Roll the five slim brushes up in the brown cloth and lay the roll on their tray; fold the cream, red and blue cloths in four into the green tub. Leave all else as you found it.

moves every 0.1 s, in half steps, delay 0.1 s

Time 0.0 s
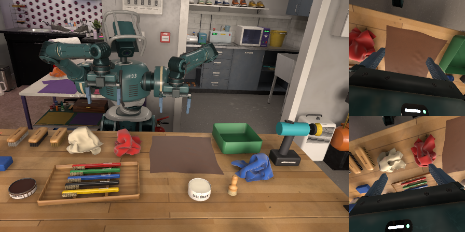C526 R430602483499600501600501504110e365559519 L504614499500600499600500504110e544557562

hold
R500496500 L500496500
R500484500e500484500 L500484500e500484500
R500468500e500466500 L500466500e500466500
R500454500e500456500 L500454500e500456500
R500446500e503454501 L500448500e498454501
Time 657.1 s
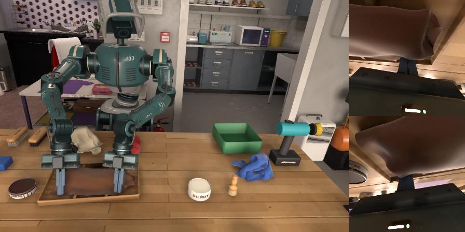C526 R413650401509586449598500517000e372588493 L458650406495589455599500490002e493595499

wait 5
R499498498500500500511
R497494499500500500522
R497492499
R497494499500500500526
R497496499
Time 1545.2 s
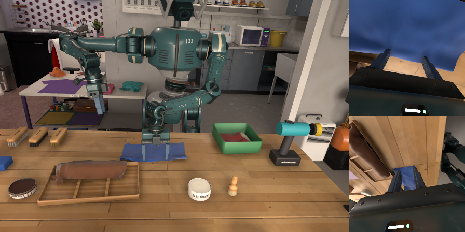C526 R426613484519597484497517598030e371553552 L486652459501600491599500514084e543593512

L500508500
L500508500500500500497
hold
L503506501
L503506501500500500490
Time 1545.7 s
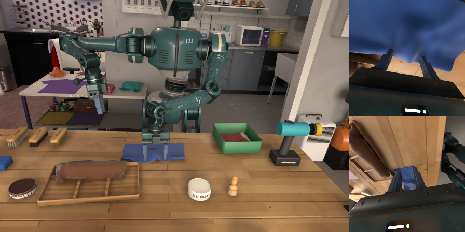C526 R426613484519597484497517598030e371553552 L486652459501600491599500514072e543593512

hold
hold
L500508500
L500508500500500500490
hold
hold
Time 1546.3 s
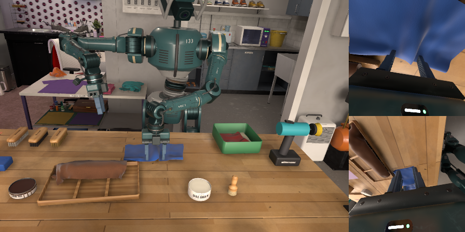C526 R426613484519597484497517598030e371553552 L486652459501600491599500514053e543593512

L503506501
L503506501502500499490
hold
L500508500
hold
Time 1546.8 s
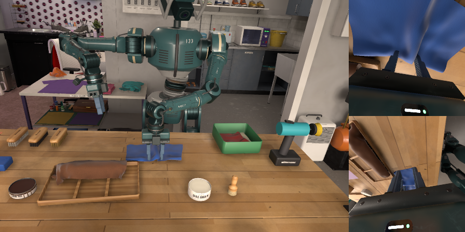C526 R426613484519597484497517598030e371553552 L486652459502600491599500514042e543593512

hold
L502506499500498500500
hold
hold
L500508500500500500500
hold
hold
L502506499
hold
hold
hold
L500508500
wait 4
L502506499
hold
hold
hold
L500508500
hold
hold
hold
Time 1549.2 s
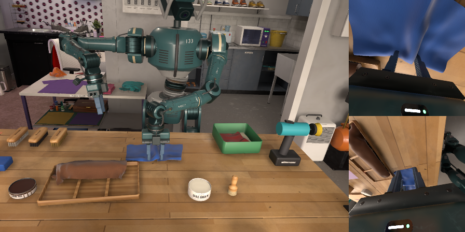C526 R426613484519597484497517598030e371553552 L486652459501600491599500514042e543593512

hold
L502506499
hold
hold
hold
L500508500
hold
hold
hold
hold
L502506499
hold
hold
hold
L500508500
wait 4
L502506499
hold
hold
L500508500500500500490
hold
hold
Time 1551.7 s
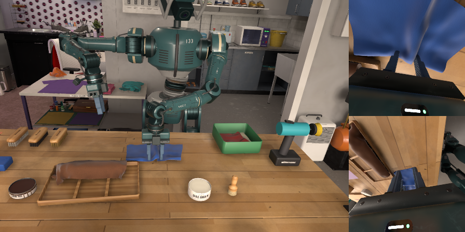C526 R426613484519597484497517598030e371553552 L486652459501600491599500514040e543593512

L503506501500500500497
hold
hold
L500508500500498500490
hold
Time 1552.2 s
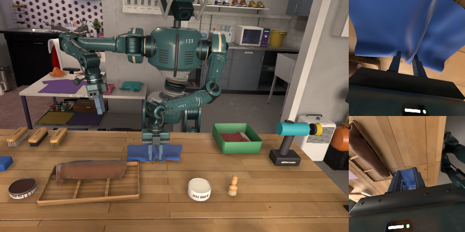C526 R426613484519597484497517598030e371553552 L486652459501600491599500514027e543593512

hold
hold
L503506501502500499490
hold
hold
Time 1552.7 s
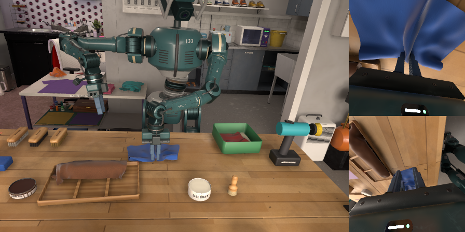C526 R426613484519597484497517598030e371553552 L486652459501600491599500514012e543593512

L503508501500500500500
L503508501500500500494
L503508501500500500494
hold
hold
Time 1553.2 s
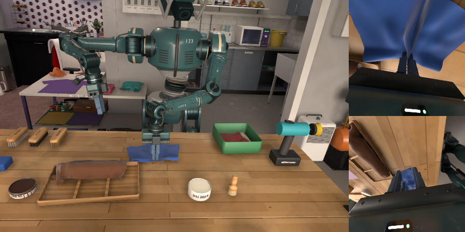C526 R426613484519597484497517598030e371553552 L486652459501600490599500514004e544593512

hold
hold
hold
hold
hold
hold
L502506499
hold
hold
L503508501
hold
hold
hold
hold
hold
hold
hold
L502506499
hold
hold
L503508501
hold
hold
hold
hold
hold
hold
hold
hold
hold
hold
hold
L502506499
hold
L503508501
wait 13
L500496500502500499500
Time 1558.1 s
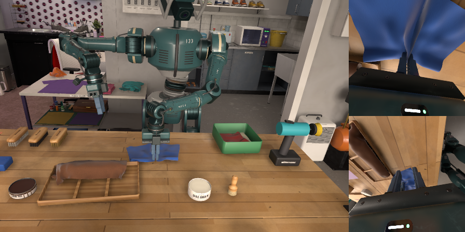C526 R426613484519597484497517598030e371553552 L486652459501600490599500514004e544593512

L502494499504500498508
hold
L501498502
hold
hold
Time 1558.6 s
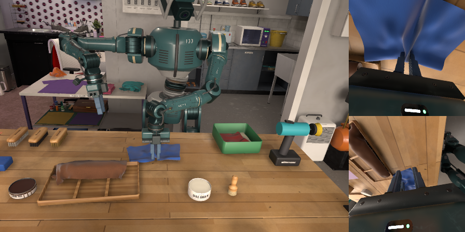C526 R426613484519597484497517598030e371553552 L486651459501600492599500514012e543592511

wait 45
L500500500500500500512
hold
hold
hold
L500500500500500500512
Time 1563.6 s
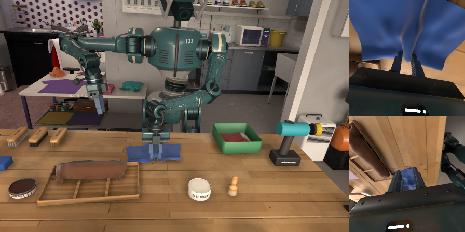C526 R426613484519597484497517598030e371553552 L486651459502600492599500514024e543592511

hold
hold
hold
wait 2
L498500510
L496500521
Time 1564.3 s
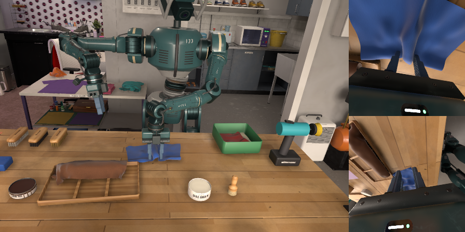C526 R426613484519597484497517598030e371553552 L486651459502600492599500514036e543592511

L496502530
L496502535
L496502537
L496500537
L497500532
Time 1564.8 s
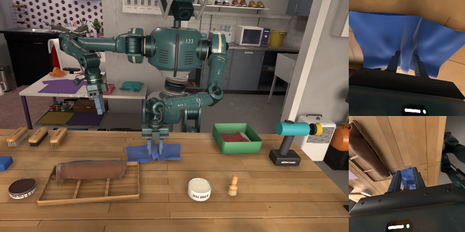C526 R426613484519597484497517598030e371553552 L485651468501600492599500514036e547597513

L497500523
L497502512
L500502504
hold
hold
hold
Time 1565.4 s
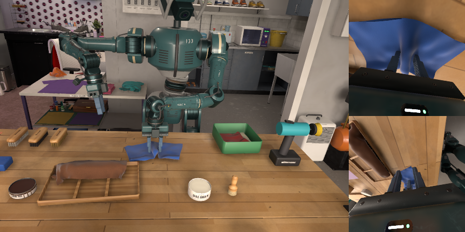C526 R426613484519597484497517598030e371553552 L484651473502600492599500514036e549599515

L499500503500498500497
L498500505500494500504
L499500507500492500500
L499500507500494500500
L499500503500496500500
L500500500
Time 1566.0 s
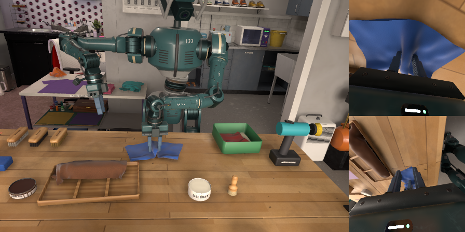C526 R426613484519597484497517598030e371553552 L484651474502600492598500518030e549600515

hold
L500500500500500500494
hold
hold
hold
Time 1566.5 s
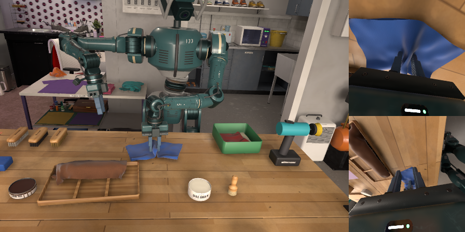C526 R426613484519597484497517598030e371553552 L484651474502600492598500519024e548600515

hold
hold
hold
hold
hold
hold
hold
hold
hold
hold
hold
hold
hold
hold
hold
hold
hold
hold
hold
hold
hold
hold
hold
hold
hold
hold
hold
hold
hold
hold
hold
hold
hold
hold
hold
hold
hold
hold
hold
hold
hold
hold
hold
hold
hold
hold
L500500500500500500494
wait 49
L500500500500500500493
hold
hold
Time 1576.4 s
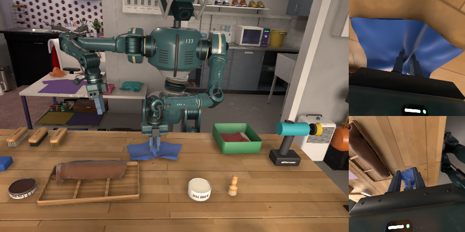C526 R426613484519597484497517598030e371553552 L484651474502600492598500519014e548600515

hold
L500500500500500500497
L500500500500500500497
L500502500500500500497
hold
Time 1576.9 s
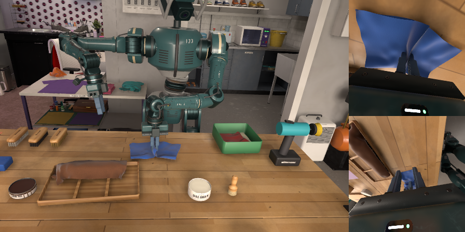C526 R426613484519597484497517598030e371553552 L484651474502600492598500519007e548600515

hold
hold
hold
L500502500500500500490
hold
hold
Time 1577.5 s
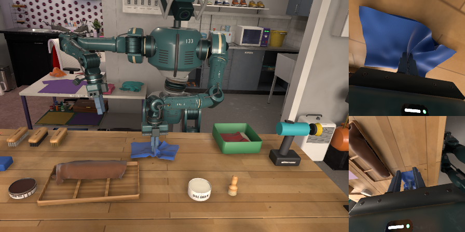C526 R426613484519597484497517598030e371553552 L484651474502600492598500519003e548600515

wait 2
L500490500
L500476500
L500466500497500499500
L500460500
L502456499497500499500
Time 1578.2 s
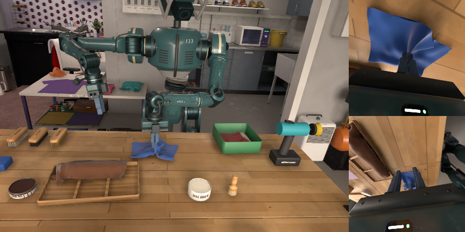C526 R426613484519597484497517598030e371553552 L484646474502600491598500519003e549599514

L500454500e505480487
L501454502497500499500
L501456502
L501456502
L503456501497500499500
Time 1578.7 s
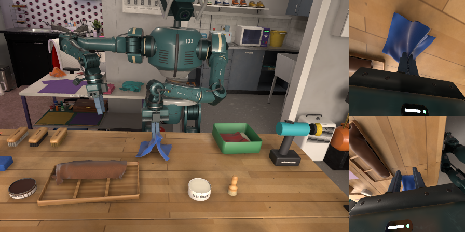C526 R426613484519597484497517598030e371553552 L484633474503599489598499519003e550594511

L505456502497502499500e509476485
L508456503497502499500e517464479
L511458504497502499500e519460479
L511460504e518462481
R500500500 L511464504e517464484
